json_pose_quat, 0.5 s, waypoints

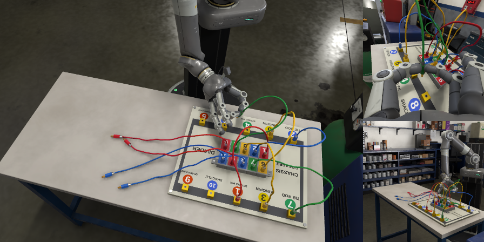R 567 -72 121, 85 46 -27, 51 -85 16, 4, tips 0 -16 158, 30 95 176, 0 11 161, -30 95 176. Base. Camera 1084 -405 919, -55 12 -83, 22 98 0
{"arm": {"position": [0.567, -0.072, 0.121], "rotation": [0.098, -0.753, -0.259, -0.597], "gripper": 0.004, "thumb": [0.000, -0.016, 0.158], "index": [0.030, 0.095, 0.176], "middle": [0.000, 0.011, 0.161], "ring": [-0.030, 0.095, 0.176]}, "base": [0.000, 0.000, 0.000]}

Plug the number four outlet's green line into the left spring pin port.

{"arm": {"position": [0.597, -0.038, 0.080], "rotation": [-0.036, -0.793, -0.087, -0.603], "gripper": 0.000, "thumb": [0.000, 0.000, 0.148], "index": [0.030, 0.095, 0.177], "middle": [0.000, -0.015, 0.142]}}
